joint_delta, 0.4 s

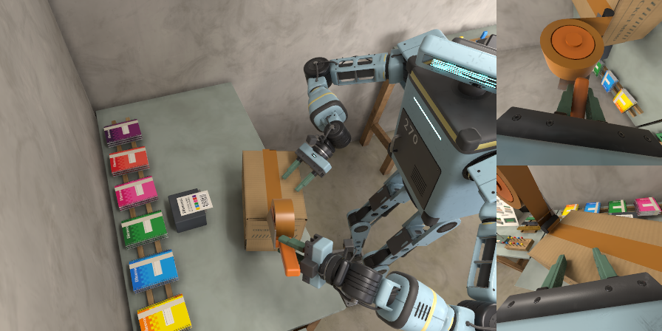R joints 80 29 -86 120 15 -67 71, 487 10 238, 76 43 -50, 49 -87 0, 50. L joints 62 58 -38 97 101 -43 -142, 588 273 355, 63 -69 -34, 6 49 -87, 22. Torso joints 502. Base. Camera 770 656 1211, -13 -60 -79, -99 17 3

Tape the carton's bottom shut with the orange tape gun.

R501499498496504499497500 L448492525471556513431478 B500500500
